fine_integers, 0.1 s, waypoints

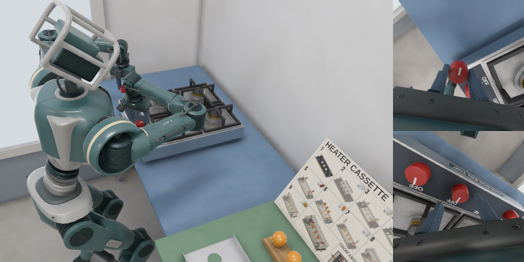R 333 95 137, 18 9 -98, -45 89 0, 61. L 411 350 133, 0 -1 -100, 51 -86 0, 37. Base. Camera -324 -966 1066, 53 57 -62, 76 -65 6
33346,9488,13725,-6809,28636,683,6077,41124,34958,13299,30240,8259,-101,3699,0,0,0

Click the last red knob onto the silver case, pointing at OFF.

34240,3838,19642,-5002,29596,345,7033,39379,29401,15372,31137,3935,-168,2596,8,-9,1
